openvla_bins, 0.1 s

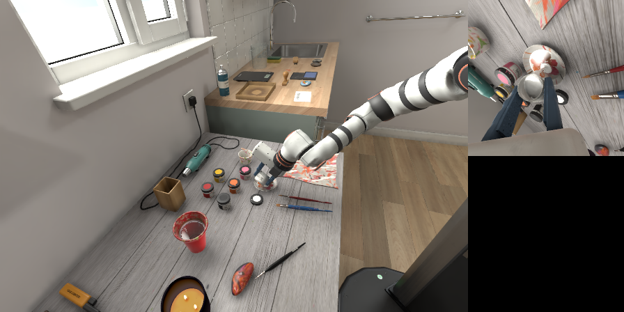R 122 90 780, -31 61 73, 76 62 -19, 42. Camera 1345, -9 -79 -60

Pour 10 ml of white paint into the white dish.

128 128 128 129 129 130 97
